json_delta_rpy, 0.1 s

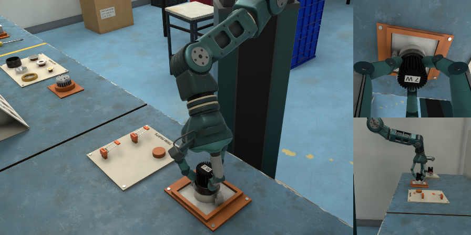R 361 -207 62, 0 0 -100, -96 -28 0, 38, tips 0 -27 152, 24 14 152, -24 14 152. Base. Camera 889 -272 555, -84 1 -54, 5 100 -5

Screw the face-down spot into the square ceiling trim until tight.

{"arm": {"position": {"x": -0.4, "y": 0.7, "z": -0.1}, "rotation": {"roll": -0.1, "pitch": 0.1, "yaw": -9.7}, "grip": 0.16}}
